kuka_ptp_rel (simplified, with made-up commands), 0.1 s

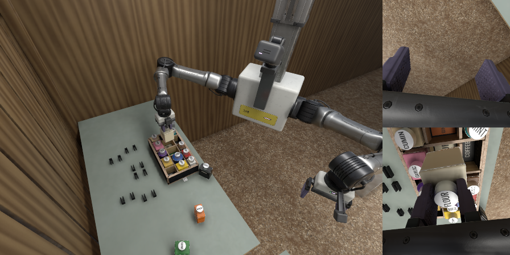R joints -48 103 50 120 98 -87 -22, 403 -408 188, -1 -1 -100, -89 46 0, 30. L joints 116 52 -97 92 106 -103 41, 530 330 334, 0 0 -100, 0 -100 0, 94. Torso joints 241. Camera 1013 119 961, -61 -37 -70, -52 86 0

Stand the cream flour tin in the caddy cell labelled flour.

R: PTP_REL {A1 -0.34, A2 0.24, A3 -1.38, A4 -0.01, A5 -0.60, A6 1.63, A7 1.12}
R: GRIP(0.0)
L: PTP_REL {A1 -0.04, A2 0.02, A3 -0.02, A4 0.04, A5 -0.03, A6 0.05, A7 0.01}
